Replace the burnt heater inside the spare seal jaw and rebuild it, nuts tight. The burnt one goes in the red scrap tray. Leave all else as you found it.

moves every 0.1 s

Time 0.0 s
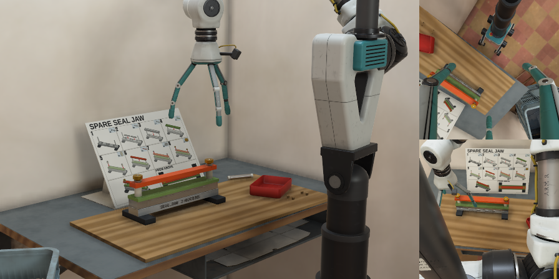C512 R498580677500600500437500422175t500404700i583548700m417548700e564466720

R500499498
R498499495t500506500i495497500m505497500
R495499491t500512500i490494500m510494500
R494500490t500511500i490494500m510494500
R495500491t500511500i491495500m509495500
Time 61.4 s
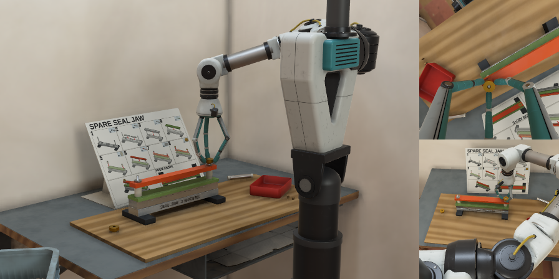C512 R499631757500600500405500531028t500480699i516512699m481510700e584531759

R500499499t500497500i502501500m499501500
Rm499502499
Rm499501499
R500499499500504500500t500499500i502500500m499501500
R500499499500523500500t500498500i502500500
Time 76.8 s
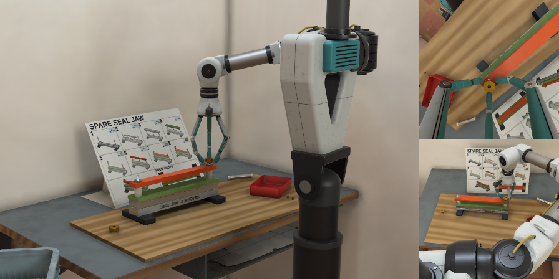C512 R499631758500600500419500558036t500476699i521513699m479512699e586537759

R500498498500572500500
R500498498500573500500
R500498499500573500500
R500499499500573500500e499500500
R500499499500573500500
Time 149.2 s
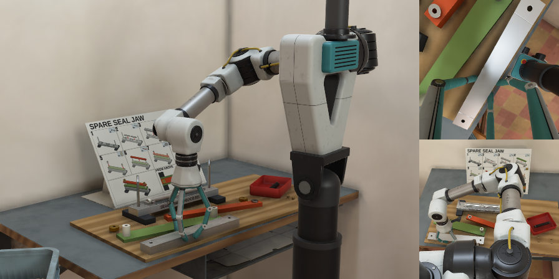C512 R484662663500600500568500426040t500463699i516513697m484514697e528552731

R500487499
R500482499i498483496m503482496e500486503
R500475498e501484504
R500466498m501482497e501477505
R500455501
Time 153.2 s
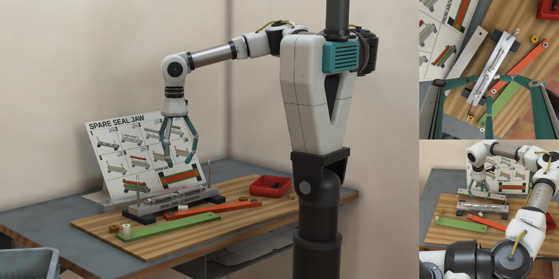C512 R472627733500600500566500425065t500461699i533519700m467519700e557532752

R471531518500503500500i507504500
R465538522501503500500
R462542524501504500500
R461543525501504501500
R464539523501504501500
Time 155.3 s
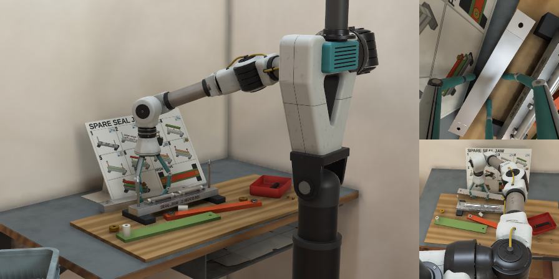C512 R450661748500600500559499419075t500456699i538522699m462522700e533557734

hold
Rt500503500i498499500m503498500
Rt500508500i493496500m508496500
Rt500512500i490494500m511494500
Rt500512500i490494500m511494500
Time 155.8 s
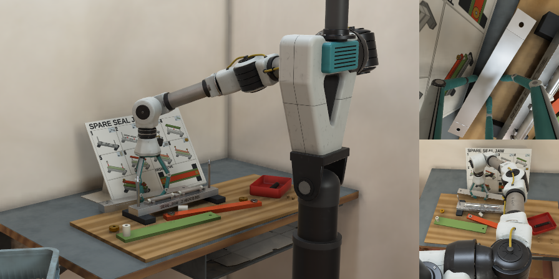C512 R450662748500600500559500419057t500463700i530517700m471517700e533558734

Rt500502499i498499499m502499499
Rt500508498i492495498m508494497
Rt500517496i484489495m516489494
Rt500521495i482488494m518487494
Rt500526494i485486495m515486495
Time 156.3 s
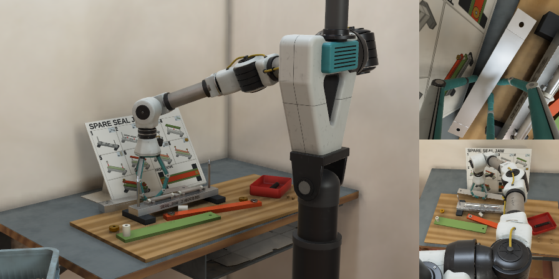C512 R450662748500600500559500419043t500464699i518515697m482515697e533558734

Ri491486496m510485496
Rt500523495i493485497m508484497
Ri494484497m507483497
hold
Rt500524495i494483496m506482496
hold
R500496499i496483496m504482496
R500492499
R500487499i497482496m503482496
R500481499
R500478498i498483497m502482497
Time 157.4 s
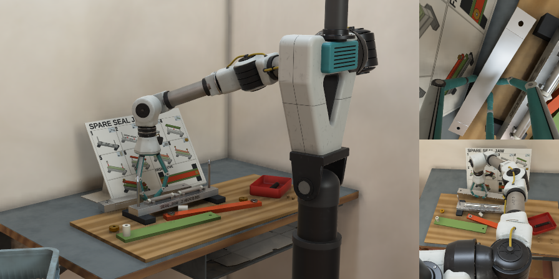C512 R450660748500600500559499419042t500462699i519513697m482513698e533556734

R501477498
R501482498
hold
hold
hold
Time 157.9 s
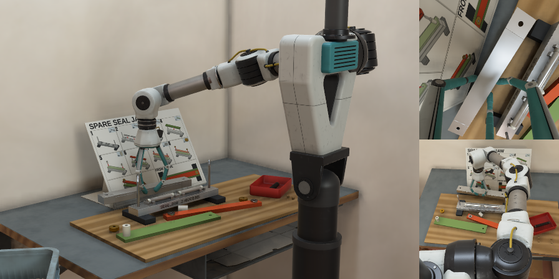C512 R450654748500600500559500419043t500462699i519513697m482513698e534553736

hold
R500491498
R500484498501500501500
R500472498
R501461498
R503448497
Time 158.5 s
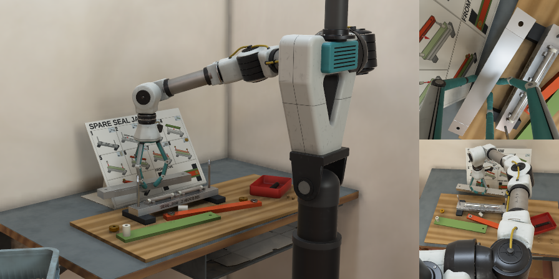C512 R450648748500600500559500419043t500462699i519513697m482513698e536549738

R505438496500499500500
R514435489500498500500
R524437482500497500500
R538448473500496499500t500526493e536465524
R547460467500495499500e540472523
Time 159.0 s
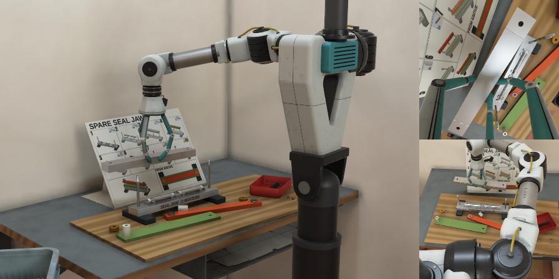C512 R456625744499600501561501421043t500462699i519513697m482513698e545535745

R550472465500495499500e539477520
R547481466500495499500e537484517
R538490472499496499500e528490512
R528497478499496499500e519498508
R517506487e511505505
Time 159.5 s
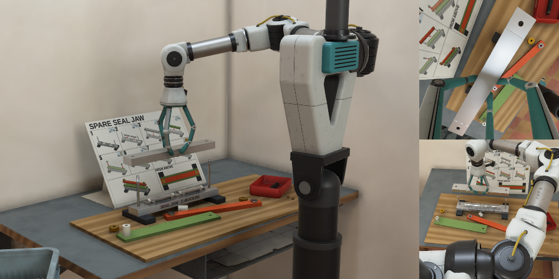C512 R472619733499600501565501424043t500462699i519513697m482513698e558528752

R509513492500498500500e506508503
R503515496500499500500
R501513497
R501508498
hold
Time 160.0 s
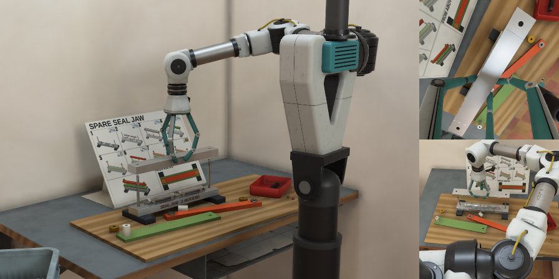C512 R475624730500600500567500426043t500462699i519513697m482513698e559531752

hold
hold
hold
R500500499
R500503499499499501500
R500507499
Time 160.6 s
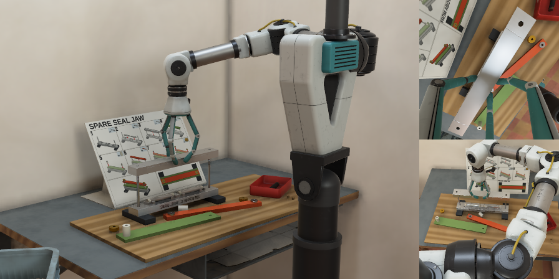C512 R475626731500600500567500426043t500462699i519513697m482513698e559532752

R500509499
R500511499
R500512498500500500500
R500512498
R500510498
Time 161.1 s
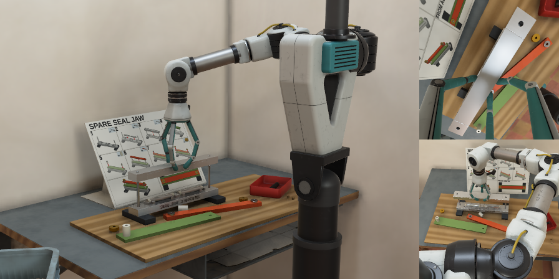C512 R475631731500600499568499427043t500462699i519513697m482513698e559535752

R500506499
R501502499
hold
hold
R500497498t500527494i499484498
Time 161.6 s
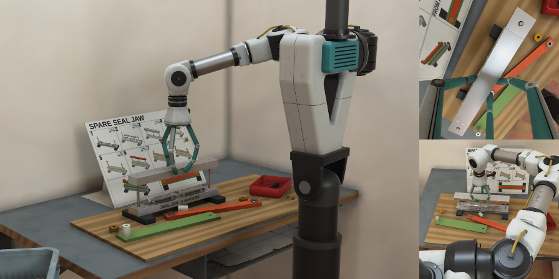C512 R475633731499600499568499427043t500462699i519513697m482513698e559536752

hold
R500500498
R500505498
R501512498
R500519498
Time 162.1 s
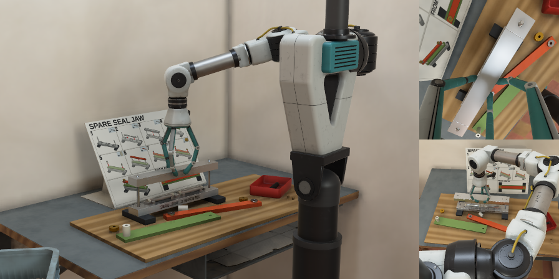C512 R475635731500600499568499427043t500462699i519513698m482513698e558537752

R500523499
R500526499
R500526499
R501526498
R500523498
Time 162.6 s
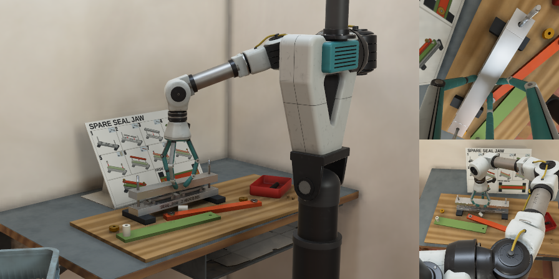C512 R475646731500600498568499427043t500462699i519513698m482513698e557543751

R501517498
R500512498t500514498i498493499m502493499
R500504499t500501500i499500500m500500501
Rt500499500i501500500m499500500
Rt500499500i502500500m498500500
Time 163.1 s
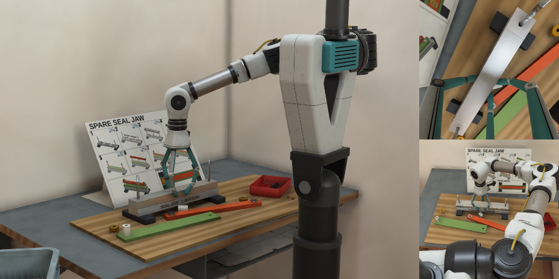C512 R475651731499600499568499427045t500460699i519514698m482514699e556546751

Rt500498500i503500500m497500500
Rt500498500i503500500m497500500
Rt500492500i514506500m486506500
Rt500490500i522510500m478510500
Rt500494500i515507501m484507501
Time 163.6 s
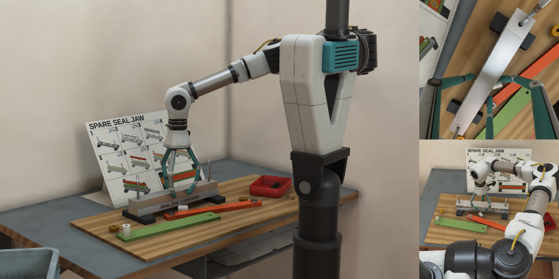C512 R475651731499600499568500427064t500453699i529518699m471518699e556546751

Rt500501500i506502501m494502501
R501498498t500503500i499499500
R501493498t500504500i499499500
R501487498t500498500i504502500m496502500
R500475499500501500500t500496500i505503500m495503500
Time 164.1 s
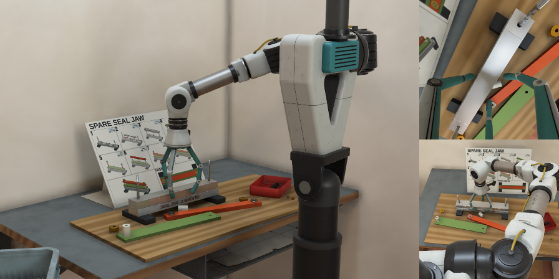C512 R475650731499600499568500427081t500453699i540523699m460523700e556545751

R500467497e503481503
R499464492500502500500e501480502
R499469482501502499500
R498480469501503499500
R496491455
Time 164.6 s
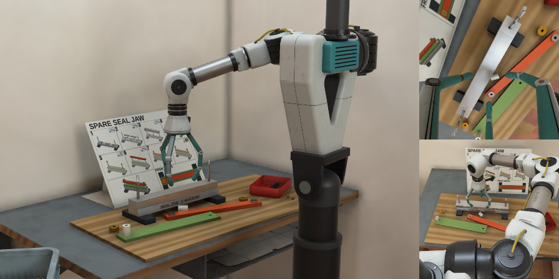C512 R475639727499600499566500425089t500449699i544525699m456525700e556538751

R496499443500503500500
R495503434500503500500
R495505429500503500500
R495508429500503500500
R495516433
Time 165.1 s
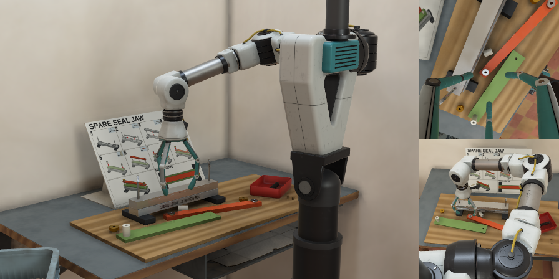C512 R473640703500600500563500422089t500449699i544525699m456526700e545539746

R496525441500503500500
R497533456e474519480
R499537470500503500500
R499532484
R500525492500502500500
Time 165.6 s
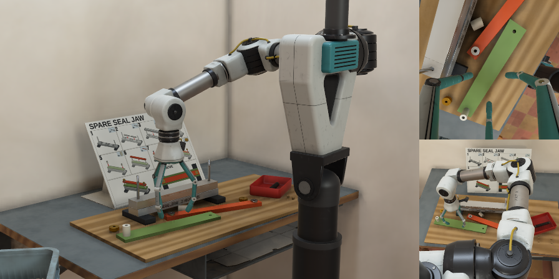C512 R471652686500600500560500420089t500449699i544525699m456526700e535546738

R500515497
hold
hold
hold
hold
R500503499
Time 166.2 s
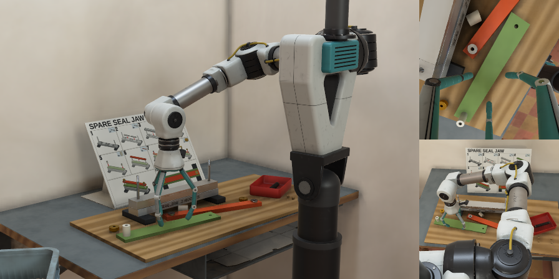C512 R471656685500600500559500420089t500449699i544525699m456526700e534548737

R500508499
R501514499
R501517499
R501517499
R500515499
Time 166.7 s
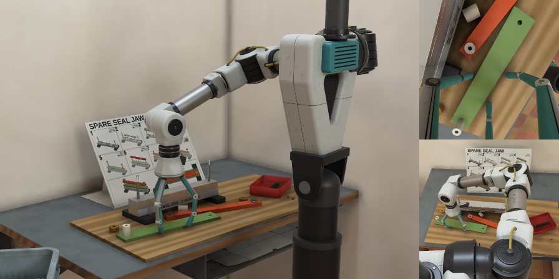C512 R471662685500600500559500420089t500449699i544525699m456526700e534551736

R500509499
hold
hold
Rt500503500i497499500m502498500
Rt500508500i493496500m507496500
Rt500512500i489494500m510494500
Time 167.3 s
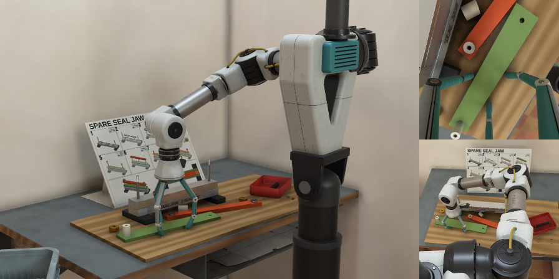C512 R471663685500600500559500420087t500451699i544525699m456525699e534553736

Rt500512500i489494500m510494500
Rt500499500i490494500m510494500
Rt500501500i499499500m501499500
Rt500510498i490493498m510494498
Rt500521496i481489496m519490496
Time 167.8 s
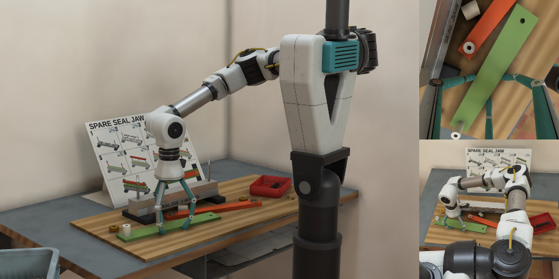C512 R471663685500600500559500420070t500457700i535520699m464521699e534553736

Rt500525495i475484494m525485494
Ri480483494m517485495
R501500498t500525495i485481495m512483496
Ri489480495m509482496
Ri489479495m509481496
Ri490479495m508480496
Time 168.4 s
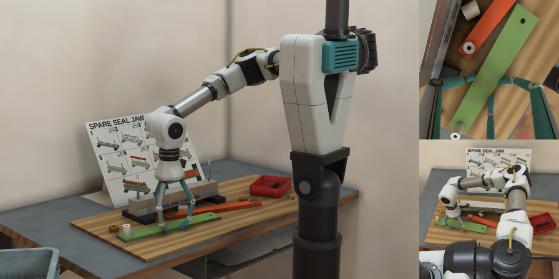C512 R471664685500600500559500420056t500458699i524519698m476519698e534553736

hold
R500498499i491478495m507481496
R500494499i492478495m506481496
R500488499
R500483499i493478496m505481497
R500480498i494478496m504481497
R500480498
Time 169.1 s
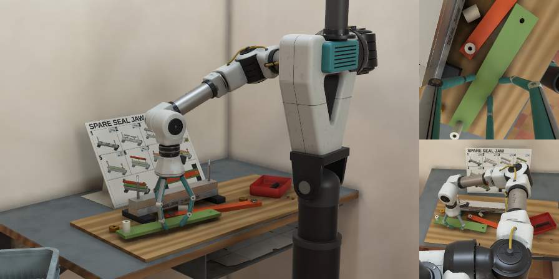C512 R472660685500600500559500419057t500456699i525517698m475517698e534551737

R500483498m503481497
hold
R500494499
hold
hold
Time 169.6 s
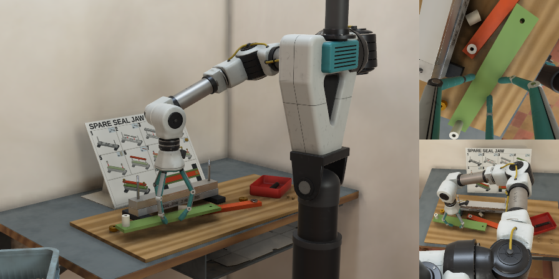C512 R471656685500600500559500420057t500456699i524517698m474516698e535549737

hold
R500492499
R500486498
R500473498
R500462499
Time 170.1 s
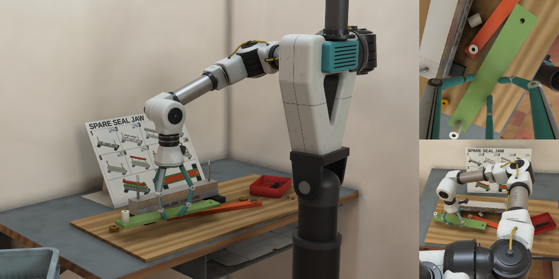C512 R471652685500600500559500419057t500456699i524517698m474516698e535547738

R501449501e505470507
R501440505501499500500
R502437516501498500500
R502440530500497500500
R502452546500496500500
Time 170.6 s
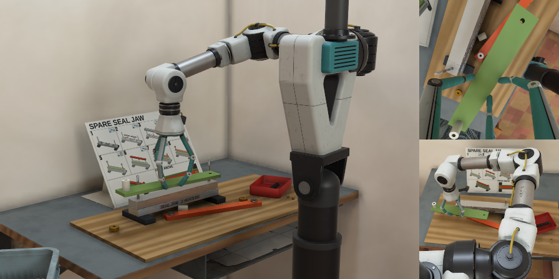C512 R472632690499600501561501420057t500456699i524517698m474516698e539534742

R503464558500496500500
R503475565500496500500
R503481567500496500500
R503485564500496500500
R503488558501496500500
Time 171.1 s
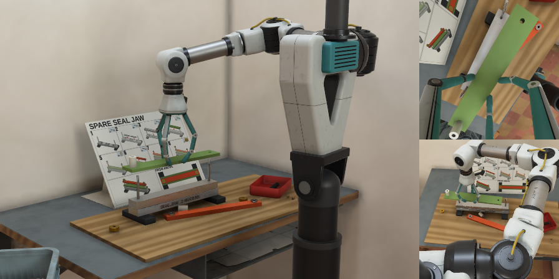C512 R473621717500600499565500424057t500456699i524517698m474516698e553530750

R503493546501496500500
R502498534501496500500
R501507520
R501514509
R500516502
